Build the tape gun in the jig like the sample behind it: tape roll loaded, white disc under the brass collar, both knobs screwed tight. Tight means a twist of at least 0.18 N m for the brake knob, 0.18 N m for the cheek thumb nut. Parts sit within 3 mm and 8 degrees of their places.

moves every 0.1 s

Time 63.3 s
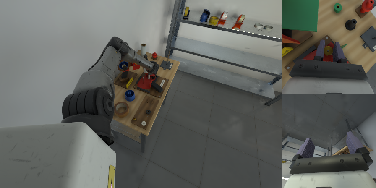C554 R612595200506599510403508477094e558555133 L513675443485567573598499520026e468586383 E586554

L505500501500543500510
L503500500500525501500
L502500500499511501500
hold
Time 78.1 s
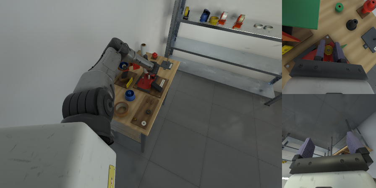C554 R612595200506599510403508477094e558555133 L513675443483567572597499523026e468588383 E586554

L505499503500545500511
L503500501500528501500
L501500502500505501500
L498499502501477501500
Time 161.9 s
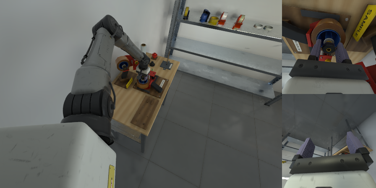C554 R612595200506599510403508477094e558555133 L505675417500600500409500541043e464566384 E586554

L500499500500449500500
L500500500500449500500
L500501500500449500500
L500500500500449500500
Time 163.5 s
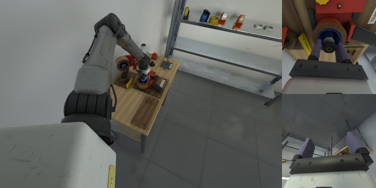C554 R613594199506599510403508475094e560554130 L502674413500600500583500445043e464563379 E586554

L500501500500489500500
hold
L500500500500500500460
L500500500500500500460
L500500500500500500460
hold
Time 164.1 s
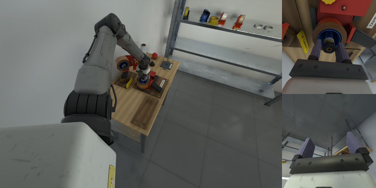C554 R612595200506599510403508477094e558555133 L505675417500600500585500447041e467564384 E586554

L500500500500501500460
hold
L500500500500504500500
L500500500500521500500
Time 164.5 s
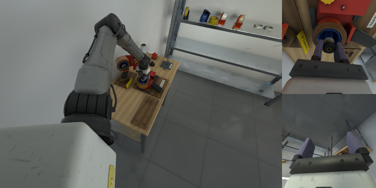C554 R612595200506599510403508477094e558555133 L505675416500600500583500444034e467564384 E586554

L500500500500539500500
L500500500500549500500
L500500500500551500500
L500500500500551500500
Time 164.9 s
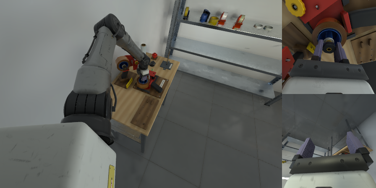C554 R613594199506599510403508475094e560554130 L502674413499600500534500406034e464564379 E586554

L500500500500551500500
L500500500500551500500
L500500500500551499500
L500500500500551500500
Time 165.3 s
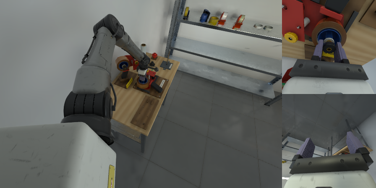C554 R613594199506599510403508475094e560554130 L502674413500600500461500408034e463564379 E586554

L500500499500551500500
L500500499500551500500
L500500500500551500500
L500500500500551500500
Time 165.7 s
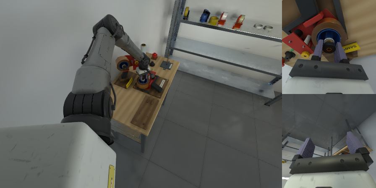C554 R613594199506599510403508475094e560554130 L502674413500600500409500459034e462565379 E586554

L500500500500551500500
L500500500500552500500
L500500500500552500500
L500500500500552500500
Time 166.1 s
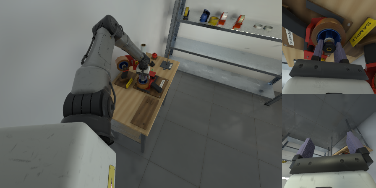C554 R613594199506599510403508475094e560554130 L502674413500600500405500532034e462565379 E586554

L499500499500549500510
L499500500500533500500
hold
hold
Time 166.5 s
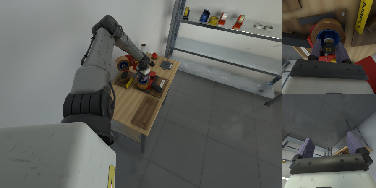C554 R612595200506599510403508477094e558555133 L505675417500600500431500572044e463566384 E586554

hold
hold
hold
L500485499
L500470496499499501500
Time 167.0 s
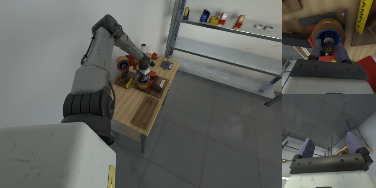C554 R612595200506599510403508477094e558555133 L505673416500600500431500572044e463564384 E586554

L499463485497494503500
L499467471494489506500
L498476461492486507500
L498484458491485507500
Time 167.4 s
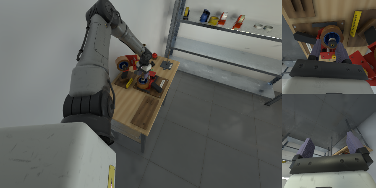C554 R612595200506599510403508477094e558555133 L504659406494600493422500562044e463550382 E586554

L498488457490485507500
L499488458489485506500
L499490464491487505500
L499492473493490503500
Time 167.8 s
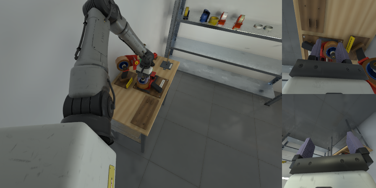C554 R612595200506599510403508477094e558555133 L503654389488597478411500545044e463545380 E586554

L500496485496494502500
L500498495
L500500499
L500500500499500500500
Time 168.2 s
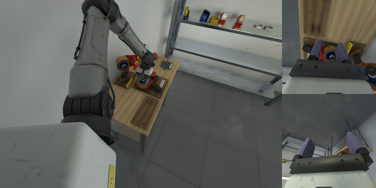C554 R613594199506599510403508475094e560554130 L501652381488596473408499538044e461543375 E586554

hold
hold
hold
hold
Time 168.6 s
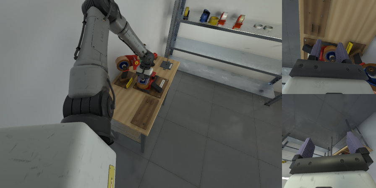C554 R612595200506599510403508477094e558555133 L503653385488595473408500540044e463544380 E586554

hold
hold
hold
hold
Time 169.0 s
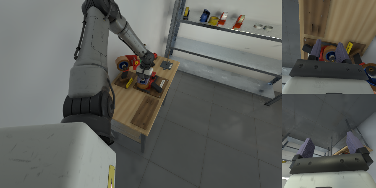C554 R612595200506599510403508477094e558555133 L503653385488596473408500540044e463544380 E586554

done
